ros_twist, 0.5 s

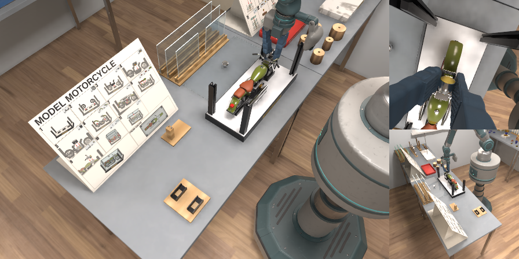R 441 -118 926, -1 2 -100, -100 -1 1, 21. Base. Camera 132 698 1706, 36 -42 -83, -78 -62 -2

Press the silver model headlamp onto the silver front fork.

twist: {linear: {x: 0.000, y: 0.001, z: -0.009}, angular: {x: 0.00, y: 0.00, z: 0.00}}
gripper: {position: 0.010}
cmd_vel: {linear: {x: 0.000, y: 0.000}, angular: {z: 0.000}}
